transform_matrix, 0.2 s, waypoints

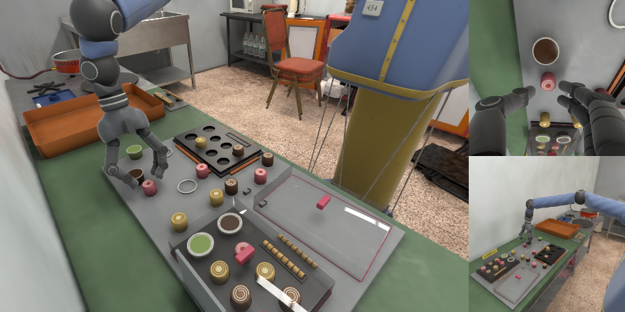R 959 -104 78, -3 28 -96, -100 -9 0, 40, tips 0 -32 176, 15 31 178, -15 31 178. Camera 1048 423 490, -46 -66 -60, -81 59 -2
matrix: 0.083 -0.996 -0.027 0.959 -0.957 -0.087 0.276 -0.104 -0.278 0.002 -0.961 0.078; gripper: 0.040; thumb: 0.000 -0.032 0.176; index: 0.015 0.031 0.178; middle: -0.015 0.031 0.178

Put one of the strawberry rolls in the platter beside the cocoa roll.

matrix: 0.084 -0.996 -0.026 0.959 -0.957 -0.088 0.276 -0.105 -0.277 0.002 -0.961 0.067; index: 0.015 0.030 0.178; middle: -0.015 0.031 0.177
